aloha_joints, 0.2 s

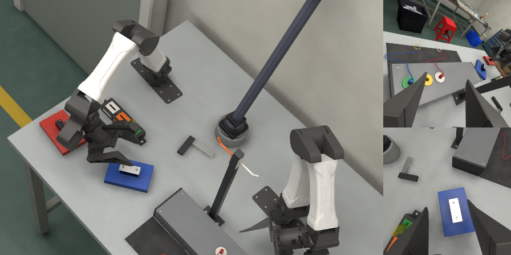R joints 16 25 90 77 53 63, 330 -82 115, -34 53 -78, 79 61 8, 75. L joints -63 -18 152 69 26 89, 265 322 128, 72 -56 -40, -43 -82 39, 75. Camera 926 544 1709, -42 -32 -85, -76 64 14
[-1.100, -0.308, 2.654, 1.207, 0.455, 1.553, 1.00, 0.285, 0.445, 1.568, 1.349, 0.924, 1.093, 1.00]

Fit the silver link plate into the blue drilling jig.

[-1.100, -0.308, 2.654, 1.207, 0.455, 1.553, 1.00, 0.283, 0.436, 1.570, 1.359, 0.920, 1.084, 1.00]
